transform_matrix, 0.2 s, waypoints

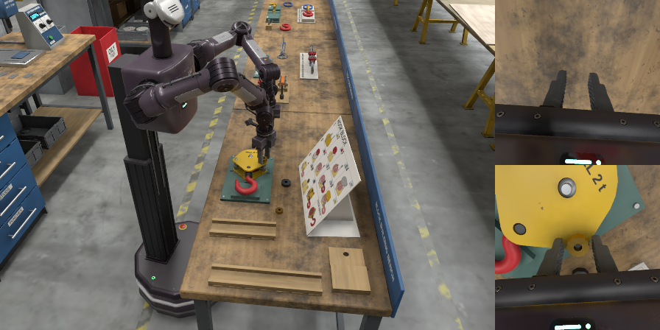R 434 59 944, 0 0 -100, 38 93 0, 38. L 391 302 940, 0 0 -100, -99 -17 0, 29. Base. Camera 749 -1259 1920, -23 77 -60, 96 28 -1
right matrix: -0.926 0.376 0.001 0.434 0.376 0.926 -0.001 0.059 -0.002 -0.001 -1.000 0.944; gripper: 0.038
left matrix: 0.171 -0.985 0.001 0.391 -0.985 -0.171 0.000 0.302 0.000 -0.001 -1.000 0.940; gripper: 0.029
base: 0.000 0.000 0.000

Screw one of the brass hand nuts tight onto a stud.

right matrix: -0.987 0.160 0.000 0.433 0.160 0.987 -0.002 0.059 0.000 -0.002 -1.000 0.944; gripper: 0.021
left matrix: 0.172 -0.985 0.001 0.391 -0.985 -0.172 0.001 0.302 -0.001 -0.001 -1.000 0.940
